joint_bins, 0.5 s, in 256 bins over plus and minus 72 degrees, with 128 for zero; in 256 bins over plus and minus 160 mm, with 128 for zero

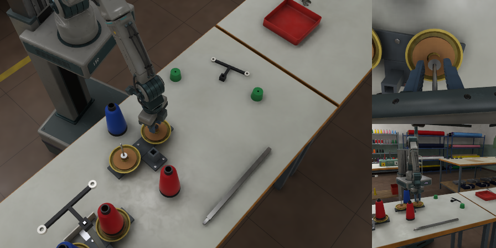R joints 26 39 3 112 -3 30 -21, 493 -190 71, 0 1 -100, 1 100 1, 31. Torso joints 536. Base. Camera 911 -770 1264, -23 46 -86, 89 46 0

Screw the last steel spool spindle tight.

148 131 154 127 96 132 49 71 128 128 128 128
